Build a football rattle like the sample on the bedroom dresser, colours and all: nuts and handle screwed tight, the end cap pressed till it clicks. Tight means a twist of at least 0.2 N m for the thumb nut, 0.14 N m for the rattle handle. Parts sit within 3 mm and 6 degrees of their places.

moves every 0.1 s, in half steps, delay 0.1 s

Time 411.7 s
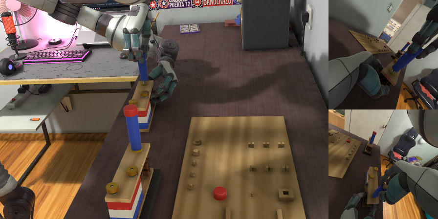C527 R470615565502600498451499413018t521539653i534578654m508576654e448540490 L470653566432538437432498573038t522472653i530415654m506413654e393588645

hold
hold
hold
hold
R498498500
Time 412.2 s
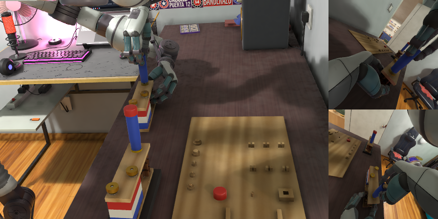C527 R470618565502600497451499413018t520539653i534578654m508576654e448541490 L470653566432538437432498573038t522472653i530415654m506413654e393588646

hold
hold
Rt504516496i498490497m501494498
R500500500500518500500
R502498500500548500500
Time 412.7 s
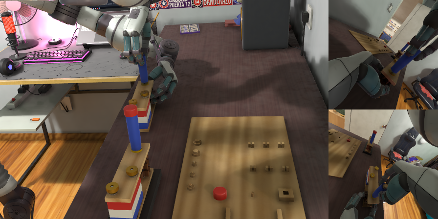C527 R470617565502600497450499413018t521539653i534578654m509576654e448541490 L470653566432538437432498573038t522472653i530415654m506413654e393588646

R502500500500574500500e501528484
R504500499500584500500
R504500499500584500500
R504498497502584502500e505524448
R502498498502586502500
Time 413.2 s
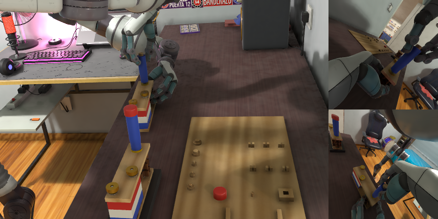C527 R470617565501600496409499460018t521539653i534579654m509576654e448547485 L470653566432538437432498573038t522472653i530415654m506413654e393588646

R503498495502586502500
R501500496502586502500e504524416
R502500498502586500500
R504498497502586500500
R501500496502584502500e497520399
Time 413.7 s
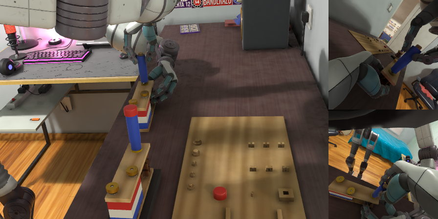C527 R471617565499600496405500532018t521539653i534579654m509576654e449552467 L470653566432538437432498573038t522472653i530415654m506413654e393588645

R501498496502584502500
R501498496502586500500
R499498496504586499500e487502399
R499498496504586499500
R497498496504582499500
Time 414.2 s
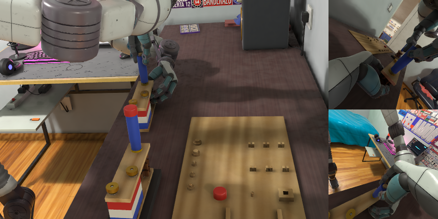C527 R471618564497600498444500583018t522539653i534579654m509576654e448555444 L470653566432538437432498573038t522472653i530415654m506413654e393588646

R497498496502578500500
R498498498502574500500
R496498499502572500500e488498455 Lt503484497
R496498499502570498500e480534465
R496500499502572498500
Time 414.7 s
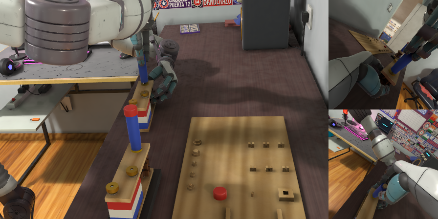C527 R471618564496600501514500599018t522539653i534578654m509576654e446551428 L470653566432538437432498573038t522472653i530415654m506413654e393588646

R496498501502574498500
R496498501500576498500
R496498501500580498500
R496498503500584498500
R496498503500584498500
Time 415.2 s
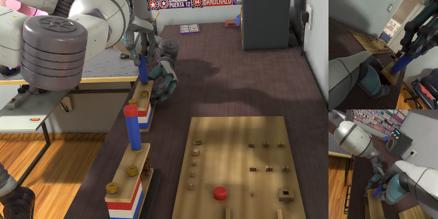C527 R470618563498600503572499570018t522539653i534578654m509576654e442562427 L470653566432538437432498573038t522472653i530415654m506413654e393588646

R496498503498584498500e504538568
R496498503498584498500
R497498505496586499500m500495498
R497498505496586499500e498534598
R497496505496586499500e501520601
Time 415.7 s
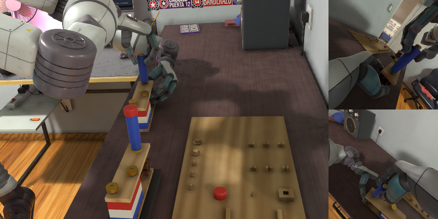C527 R470618563500600505599500512018t522539653i534578654m509576654e441573442 L470653566432538437432498573038t522472653i530415654m506413654e393588646

R497498505496584499500e516482597
R497498505496566499500e521462578
R500496502496536499500
R500496500498512498500
hold
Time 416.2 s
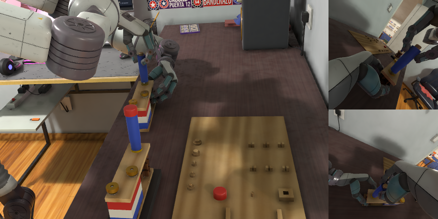C527 R470618564502600503589499454018t522539653i534579654m509576654e443572461 L470653566432538437432499573038t522472653i530415654m506413654e393588646

hold
hold
hold
Rt502515496
Rt501507498i499495498m500498499e508484501
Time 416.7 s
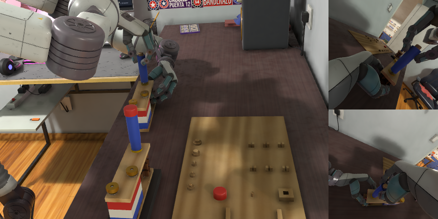C527 R469618564503600502589499454018t522539653i534579654m509576654e443572461 L470653566432538437432498573038t522472653i530415654m506413654e393588646

R500498500500498500500t500499500i500501500m500501500e512474498
R500498500500492500500e514468489
R500498500500484500500t500499500m500501500e513466482
R500500498500472502500i500501500m500501500
R500498498500462502500t500499500m500502500
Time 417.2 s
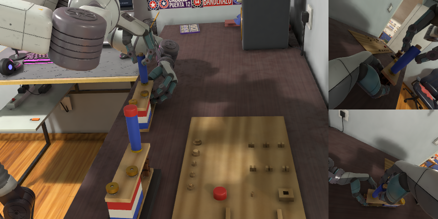C527 R469618564503600502592498460022t521537653i534580655m509577654e446566460 L470653566432538437432498573038t522472653i530415654m506413654e393588646

R502500498500444502500t500495500i500506500m500506500e506470438
R502500500500426500500t500490500i500508500m500511500e501476421
R504498497502418500500m500512500
R499502496502416502500t500495500i499503500m500506500
R502498498502414502500m500501500e496466416
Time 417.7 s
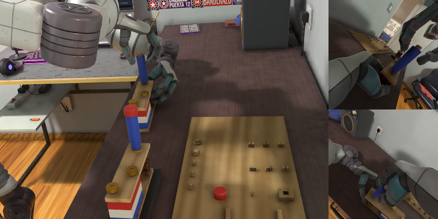C527 R470618564501600502599499515041t521528653i534588655m509589654e447560445 L470653566432538437432498573038t522472653i530415654m506413654e393588646

R502498498502414502500
R502500500502416502500
R502500500502416502500e498456450
R502498500502420502500
R504498499503424504500
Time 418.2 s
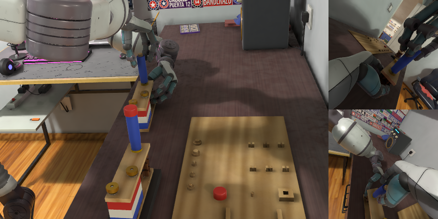C527 R470618564500600500563500578041t521527653i533588655m509589654e446550429 L470653566432538437432498573038t522472653i530415654m506413654e393588646

R502500500503430504500
R504498499502434502500
R502498502502436502500
R502500502502436502500
R500500502500436502500
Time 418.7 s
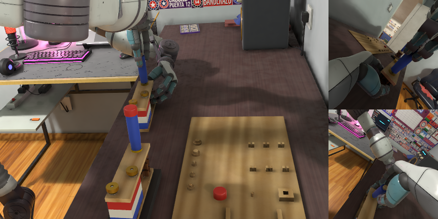C527 R470617564500600500509500600041t521527653i533588655m509589654e448542428 L470653566432538437432498573038t522472653i530415654m506413654e393588646

R502500502500432502500e500548536
R500500502500424502500
R500502502500418502500
R498498502498416500500e510518583
R498500502498414500500
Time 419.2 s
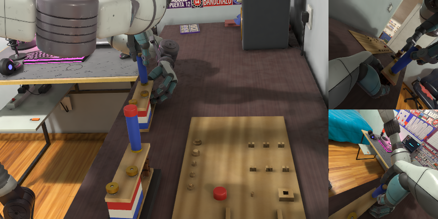C527 R471617564500600501448499585041t521527653i533588655m509589654e448551438 L470653566432538437432498573038t522472653i530415654m506413654e393588646

R498500502498414500500e513494597
R498502502498414502500
R498500502496416501500
R498498502498416498500e505480599
R498498502498414498500
